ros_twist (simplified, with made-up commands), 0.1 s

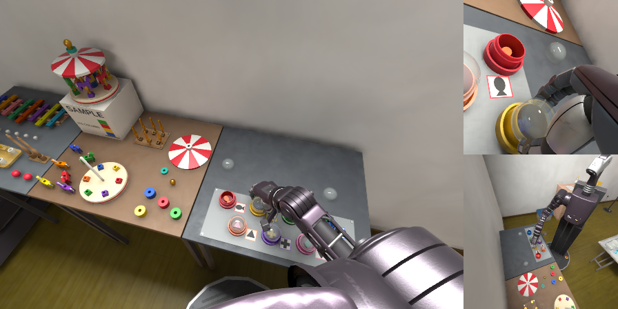R 342 -200 43, 1 0 -100, 98 18 1, 39, tips 12 12 104, 20 65 105, 5 64 105, -9 36 47, -18 35 43. Base. Head -20 54. Camera 116 -26 679, 55 -20 -81, -34 -94 0

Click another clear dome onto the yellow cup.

twist: {linear: {x: 0.002, y: -0.001, z: 0.008}, angular: {x: 0.02, y: 0.00, z: 0.45}}
gripper: {position: 0.024}
thumb: {thumb_x: 0.000, thumb_y: 0.000, thumb_z: 0.000}
index: {index_x: 0.000, index_y: 0.000, index_z: 0.000}
middle: {middle_x: 0.000, middle_y: 0.000, middle_z: 0.000}
ring: {ring_x: 0.000, ring_y: 0.000, ring_z: 0.000}
little: {little_x: 0.000, little_y: 0.000, little_z: 0.000}
cmd_vel: {linear: {x: 0.000, y: 0.000}, angular: {z: 0.00}}
head: {pan: 0.00, tilt: 0.00}
